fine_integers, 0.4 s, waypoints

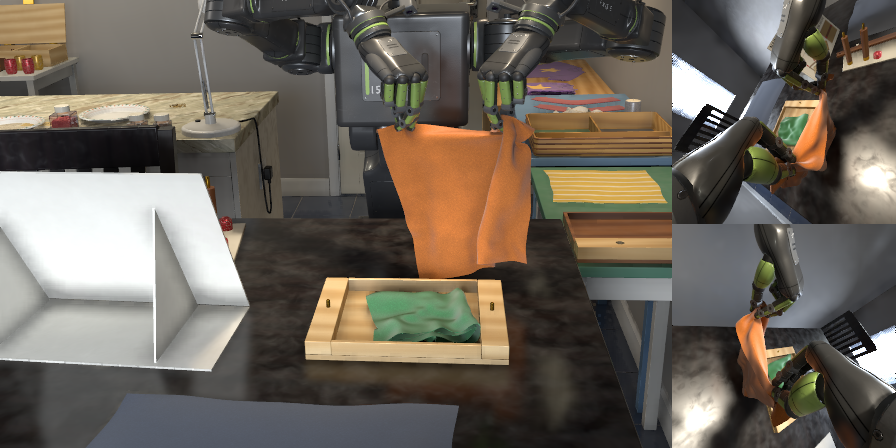R 557 42 1164, 1 1 -100, 71 71 1, 0, tips 18 34 123, 24 47 124, 5 40 122, -10 43 56, -22 42 51. L 562 186 1167, 1 1 -100, -73 68 0, 0, tips 14 -33 127, 24 -45 124, 7 -47 126, -10 -43 56, -22 -42 51. Base. Camera 1834 127 1482, -92 -15 -35, -14 99 -4
55693,4150,116446,11999,28989,148,0,1777,3419,12273,2392,4651,12445,526,3994,12176,-1005,4271,5601,-2172,4171,5109,56176,18583,116658,-12556,28684,87,0,1416,-3328,12665,2395,-4543,12407,680,-4718,12560,-966,-4268,5601,-2179,-4161,5122,0,0,0

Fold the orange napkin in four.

50240,4007,111590,12019,28986,304,9,1932,6198,10990,1814,3115,11658,405,3106,11540,-1053,4228,5640,-2126,4149,5134,50718,18516,111766,-12609,28633,-224,0,1910,-7736,10594,1752,-3158,11668,350,-3093,11557,-976,-4291,5589,-2111,-4077,5211,58,-8,0
